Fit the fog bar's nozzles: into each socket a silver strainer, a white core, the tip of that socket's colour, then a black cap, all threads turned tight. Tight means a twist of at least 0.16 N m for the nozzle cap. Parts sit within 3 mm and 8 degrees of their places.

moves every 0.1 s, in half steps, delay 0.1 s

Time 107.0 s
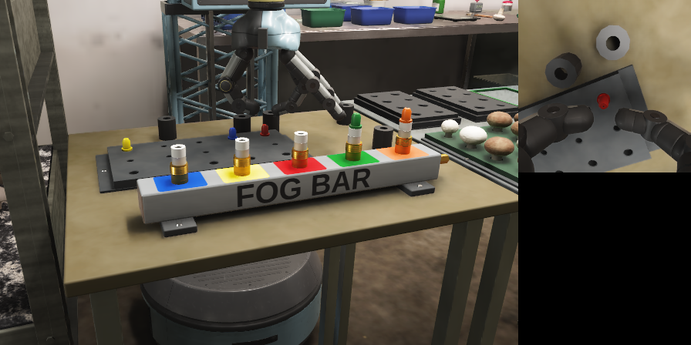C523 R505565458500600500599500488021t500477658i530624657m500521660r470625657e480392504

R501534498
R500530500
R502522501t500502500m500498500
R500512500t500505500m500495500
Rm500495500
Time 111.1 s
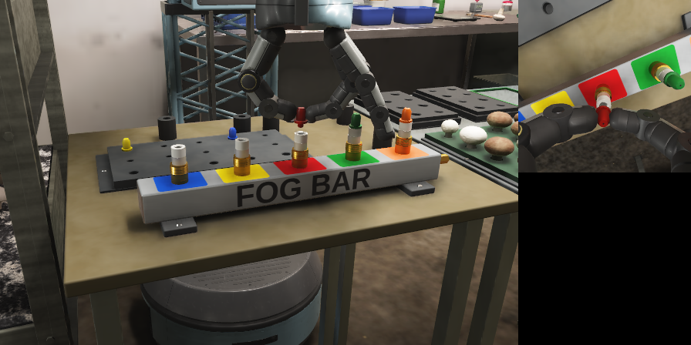C523 R516551401502600499599498486010t500481658i530600674m500514660r470601674e478412487

R500512500
R499510502t500502499m500496498r500499500
Rt500501500m500499500r500499500
R500504500t500499500m500501500r500501500
Rr500501500
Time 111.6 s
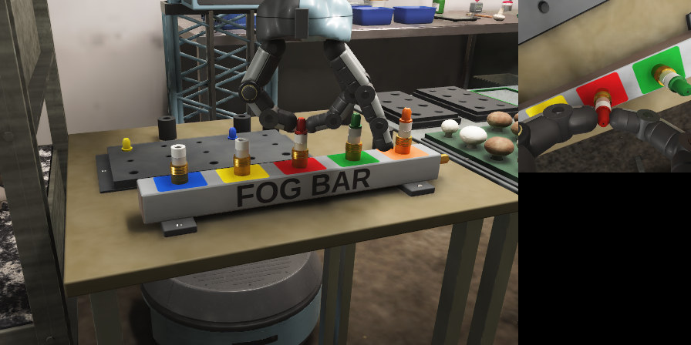C523 R516554401502600499599498486010t500481658i530600674m500514660r470600674e478413486

Rt500498500m500501500
Rt500498500m500502500
Rt500496500m500503500
Ri500506497m500505500r500505497
Rt500498500i500515491r500514491
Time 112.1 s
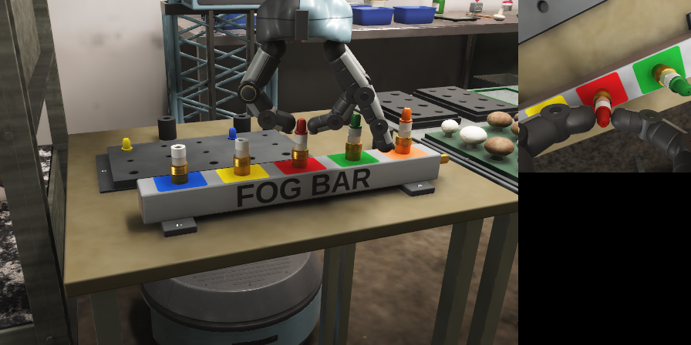C523 R516554401502600499599498486016t500478658i530600674m500517660r470601674e478414486

Ri500516490r500515490
R500490500i500516489r500514490
R500476500i500512491r500511491
R486460510i500508493r500509493
R459454523
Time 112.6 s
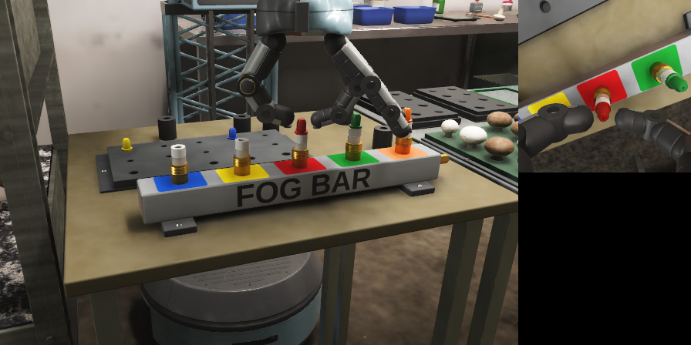C523 R516551401502600499599498486020t500477658i530622660m500520661r470620661e478412487

R432462539500502500500i500502498
R412482549r500501499
R403504556502502501500i500503497
R398514556502502501500i500505496
R398520556502504501500
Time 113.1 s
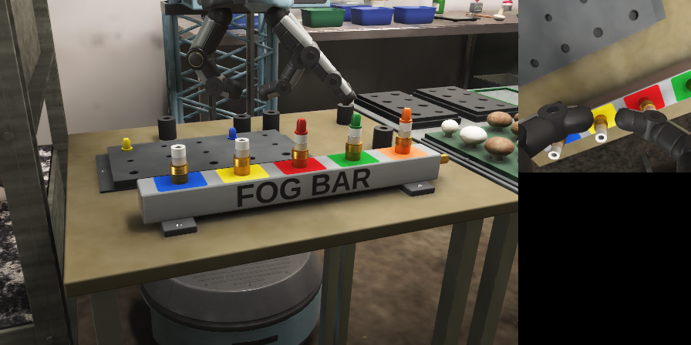C523 R497546412502600499599498485020t500477658i530621661m500520661r470625657e469402496

R401522555
R401526555501502503500
R402528553501502503500
R403530554
R403534554502502501500
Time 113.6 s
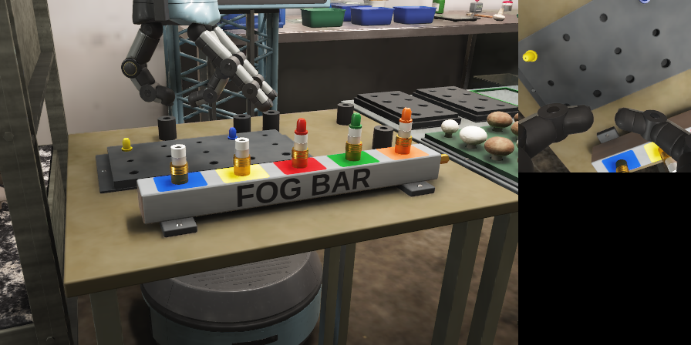C523 R472552426501600499598499482020t500477658i530623658m500520661r470625657e456398503

R406538553502502501500
R411544550
R427544541501502503500
R454538528
R479524511
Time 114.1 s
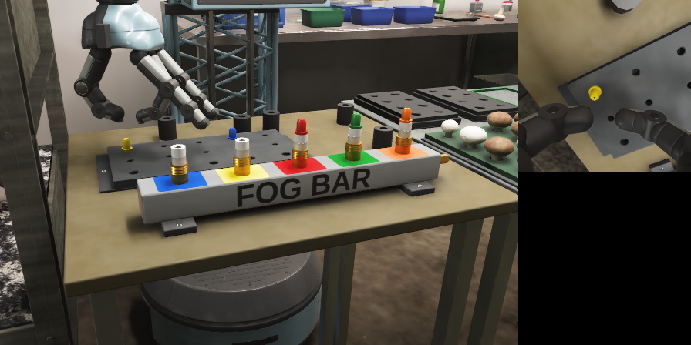C523 R450563438500600500598500481020t500477658i530623658m500520661r470625657e444399507

hold
hold
R502500501
hold
hold
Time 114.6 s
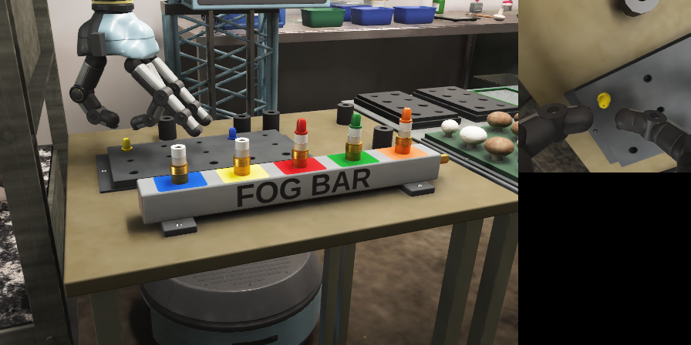C523 R448565439500600500598500481020t500477658i530623658m500520661r470625657e443401506

hold
R500510500
R500522500
R501532498
R501534498
R500530500
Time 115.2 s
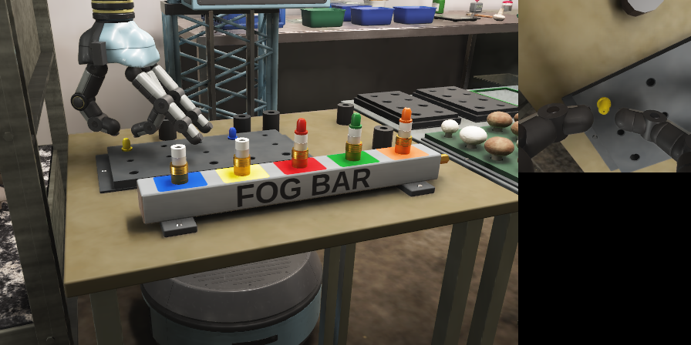C523 R448569439500600500598500481020t500477658i530623658m500520661r470625657e443403504

R500522500t500502500i500501499m500498499
R500512500498502499500t500505500m500494499
hold
Rt500504500i500502498m500495500
R500500500t500504500m500496500
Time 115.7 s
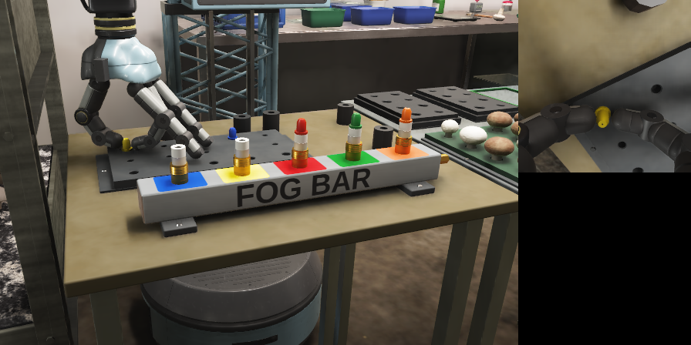C523 R449574439500600500598500480013t500480658i530622659m500516660r470625657e443406501

Rt500500501m500499500
Rt500500499i500502498m500498499r500498502
Rt500501498i500498502m500496497r500493506
R500496500i500494505
R500486500t500503498i500493506m500495498r500493506
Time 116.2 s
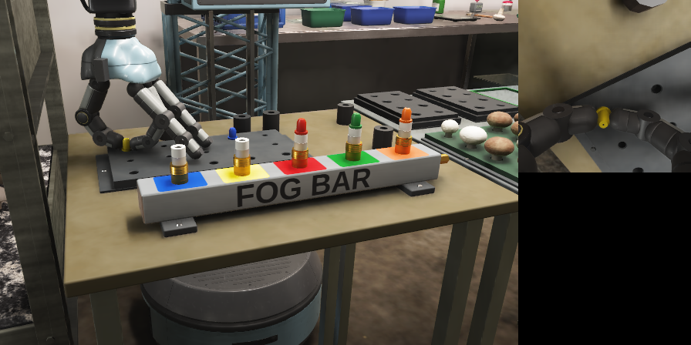C523 R449574439500600500598500480010t500481658i530621660m500514660r470623658e443406501

R504472495t500503499i500493505r500492506
R514454486r500492506
R533442469i500497502
R551438455i500495503r500494504
R564440441502498501500i500494504
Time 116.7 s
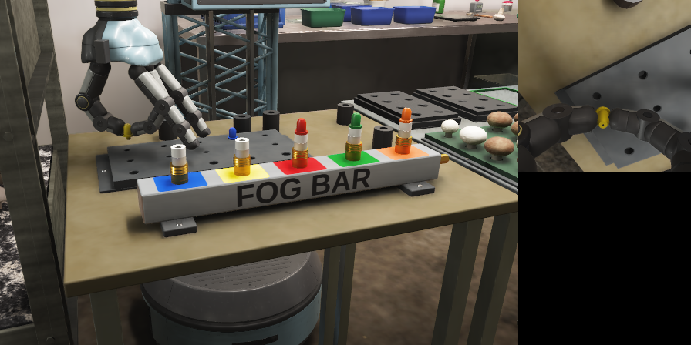C523 R451565436500600500598500480010t500481658i530612667m500514660r470612667e445402504

R570444436
R573448435i500495503r500497502
R573452433e531506484
R573456433
R574462431
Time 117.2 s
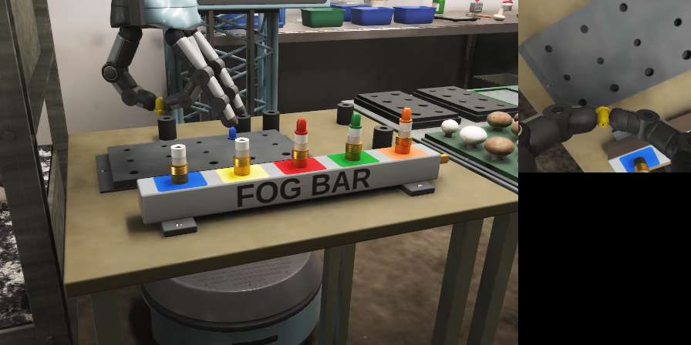C523 R469551420500600500598500481010t500481658i530605672m500514660r470607671e455400502

R577466430498498499500i500498501
R577470428
R576480428
R574496431i500498501
R560510445
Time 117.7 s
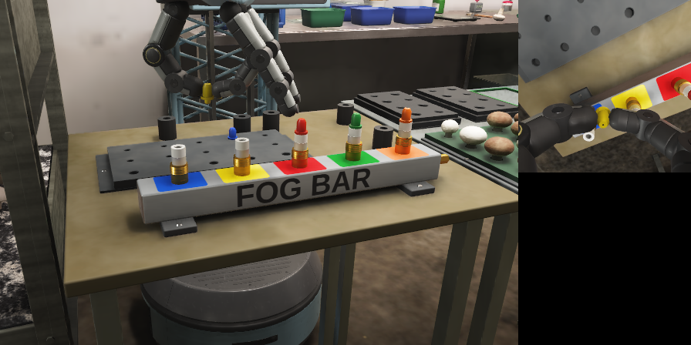C523 R488543402500600500598500482010t500481658i530603673m500514660r470606671e464406494

R538522467
R514522486
hold
hold
hold
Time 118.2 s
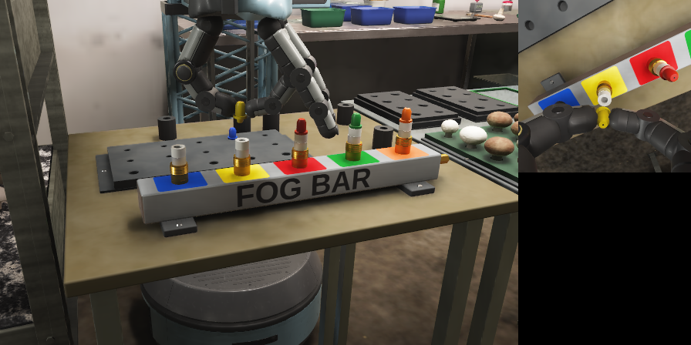C523 R497547394500600500598500482010t500481658i530601673m500514660r470606671e470413488

R500500500
R500502500
R502508501499500497500
R502516501498500495500
R502522501498500495500
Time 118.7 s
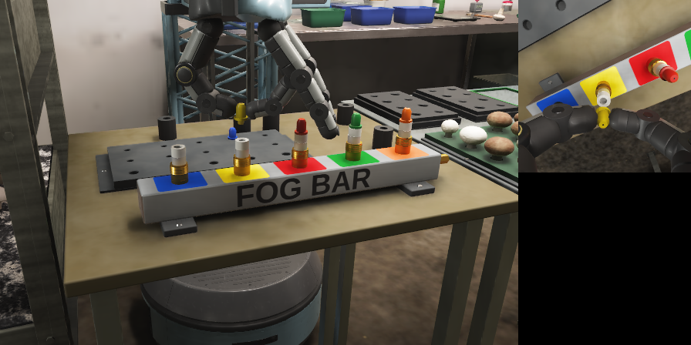C523 R497548394501600499598499482010t500481658i530601673m500514660r470606671e469413488

R502522501
R502518501499500497500
R501516503
R499512502
R500508500i500499500m500497499
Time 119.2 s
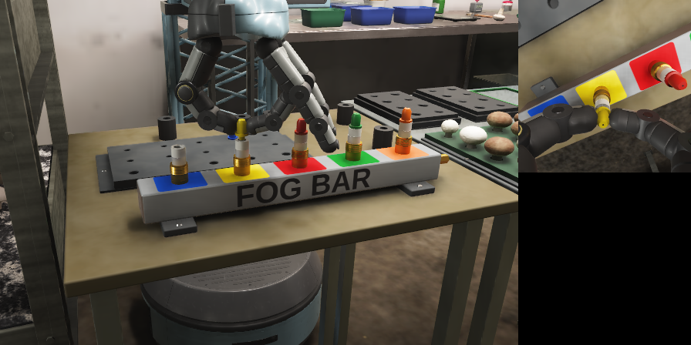C523 R497553395504600498598496482010t500481658i530601673m500514660r470606671e468415487

R500504500t500501500m500499500
R500504500t500499500i500501500m500501500
Ri500501500
Rt500498500m500501500
Rt500498500m500501500
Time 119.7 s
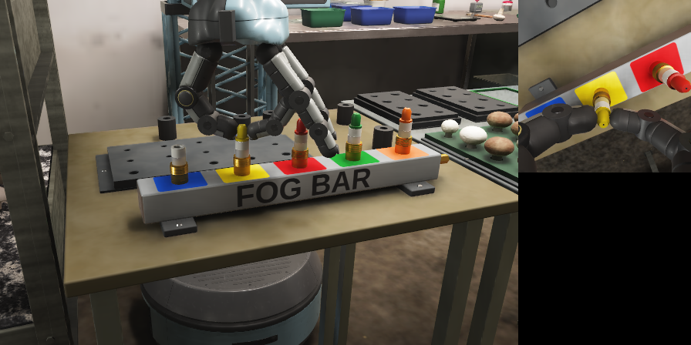C523 R498554394504600498598496482011t500480658i530602673m500515660r470606671e468416486

Rt500496500m500503500
Ri500506496m500505500r500505496
Rt500498500i500514491r500512492
Ri500516490r500513491
R500492500i500516489r500513490
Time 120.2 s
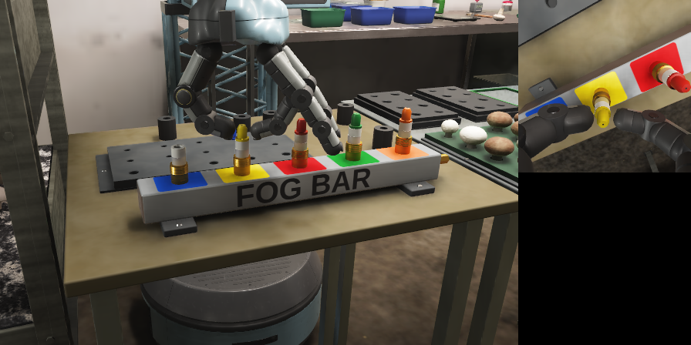C523 R498554395504600498598496482019t500477658i530610668m500519660r470614666e468416486

R500478500i500510492m500501500
R498468516i500506494
R496466541i500504496r500505496
R492478569502500501500
R490498590i500503497
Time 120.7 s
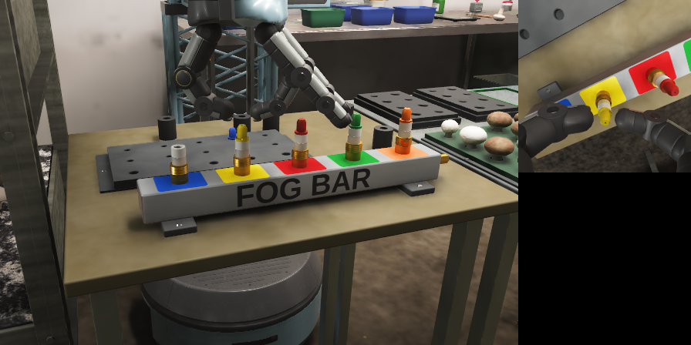C523 R497548400504600498598496482021t500477658i530620661m500520660r470622659e467411490

R489518600501500503500i500503497
R490526603501502503500
R490528603i500503497
R490530603i500503497
R490532603504500501500i500503497
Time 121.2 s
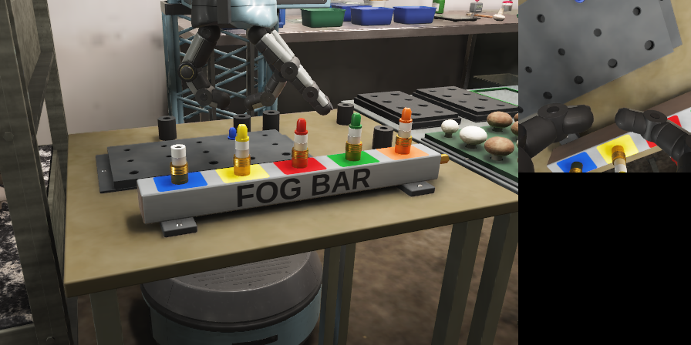C523 R494553425502600498598498481021t500477658i530618663m500521660r470625657e467399499

R491534601503500503500i500504497
R491536595i500505496
R492538591502502501500
R490532573502502501500i500505496
R495526547i500505496
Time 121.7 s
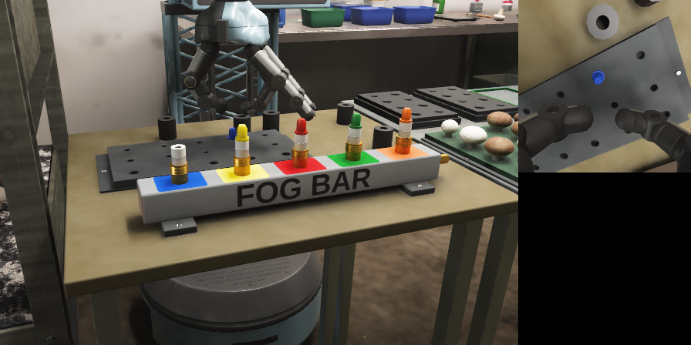C523 R492562449501600499598499480021t500477658i530620661m500521660r470625657e470393505

R498516523
hold
R499500502
hold
hold
R501512498
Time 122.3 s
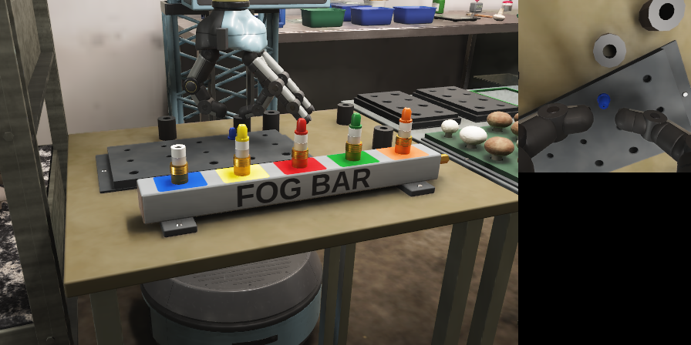C523 R491565453500600500598500480021t500477658i530625657m500521660r470625657e471393505

R501522498
R501532498
R499534497
R500530500
R500522500t500502500m500498500
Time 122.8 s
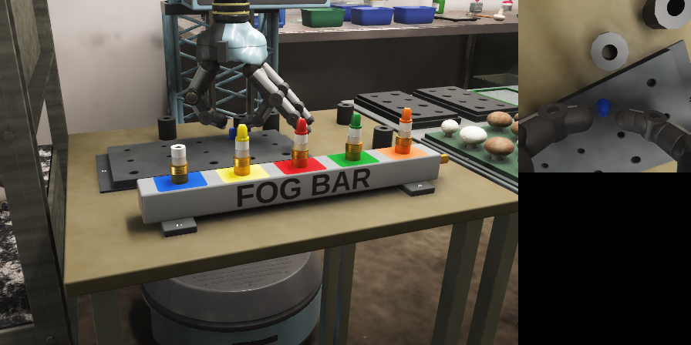C523 R491570453500600500598500480021t500477658i530625657m500521660r470625657e472397501

R499512502500500500500t500505500m500495500
R499506502t500505500m500495500
Rt500504500m500495500
Rt500504500m500495500
Rm500495500
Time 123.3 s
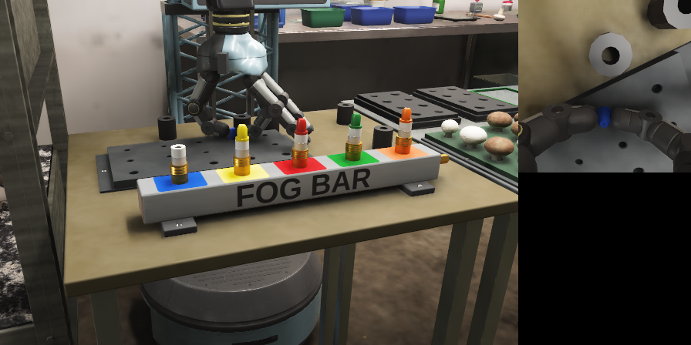C523 R491574453500600500598500480012t500481658i530625657m500516660r470625657e473399498

Rt500499499m500499499
Rt500501498i500496503m500496497r500496503
R500496500i500493506r500493506
R500488500t500503498i500493506m500495497r500493506
R499470497t500503499i500492506m500495498r500492506
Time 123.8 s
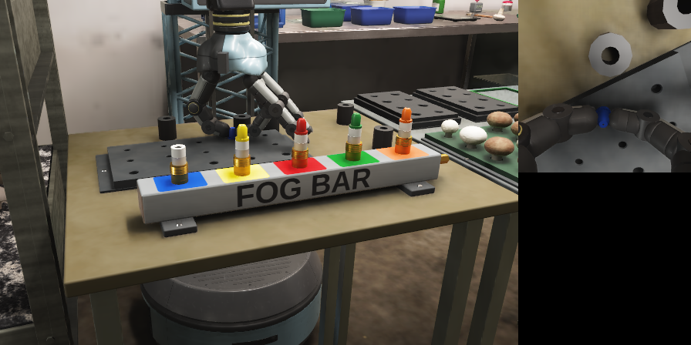C523 R491573453500600500598500480010t500481658i530621660m500514660r470621660e473399499

R497450490i500492506r500492506
R494434470i500492506r500492506
R488426446i500492505r500492505
R483430424i500492505r500492505
R480442410500498500500
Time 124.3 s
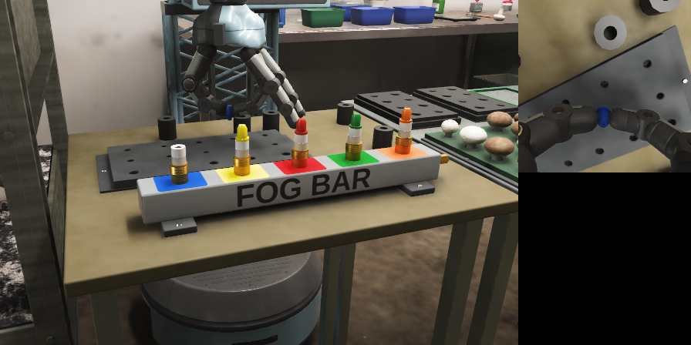C523 R490561447500600500598500480010t500481658i530610668m500514660r470610668e469393505

R481454401i500494503r500494503
R480464397
R479470394e478536468
R480478392i500498501r500498501
R478482392499498502500
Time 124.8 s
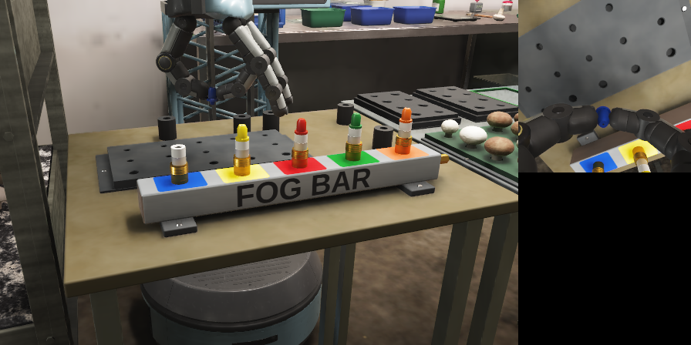C523 R485549423500600500598500481010t500481658i530601673m500514660r470601673e463397502

R478486392
R480492392
R480498397
R482504415
R488506440
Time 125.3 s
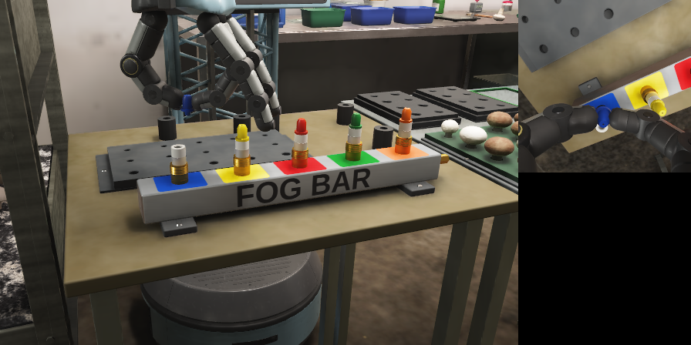C523 R480546396500600501598500482010t500481658i530600673m500514660r470601673e461412490

R492506469
R498504489
hold
hold
hold
